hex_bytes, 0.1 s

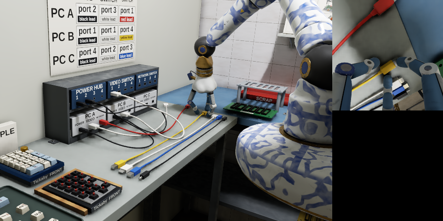R 168 366 1220, 10 98 17, 99 -11 2, 36, tips 0 -25 146, 23 14 147, -22 13 147. Base. Camera 383, 2 29 96, 100 -6 0

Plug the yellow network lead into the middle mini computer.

800800800800800800C01800800800800800800800800800800800800
